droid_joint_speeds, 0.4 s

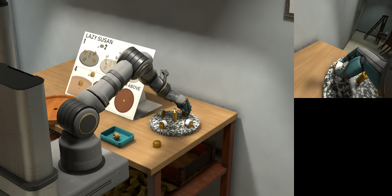R joints 8 59 36 77 92 -68 -18, 637 22 45, 51 -1 -86, -1 -100 0, 13, tips 14 21 104, 13 57 105, 5 38 53. Torso joints 480. Base. Camera -805 -1039 917, 68 60 -42, 65 -76 -1

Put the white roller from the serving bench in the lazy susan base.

[0.00, -0.02, 0.01, 0.02, 0.01, -0.01, 0.00, 0.80, -0.003, -0.030, 0.005, -0.004, 0.032, 0.005, 0.000, 0.000, 0.000, 0.000, 0.000, 0.000, 0.000]
